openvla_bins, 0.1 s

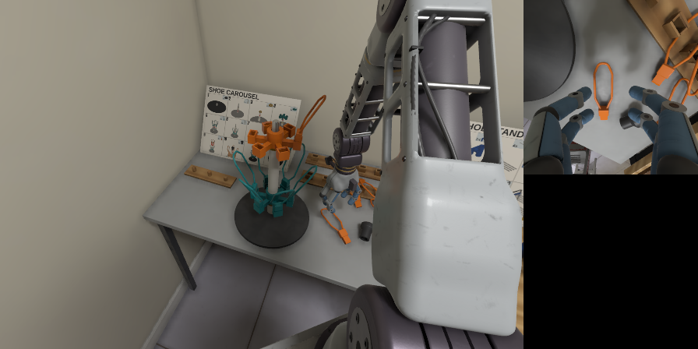R 257 91 831, 8 73 68, 91 -34 25, 53, tips 19 -35 147, 18 34 147, -18 35 146, -18 -35 146. Base. Head -19 44. Camera 698, 0 -72 -69

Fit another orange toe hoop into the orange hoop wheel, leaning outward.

125 130 132 124 128 131 108 128 128 128 128 128 128 128 128 128 128 128 128 128 128 128 128 128
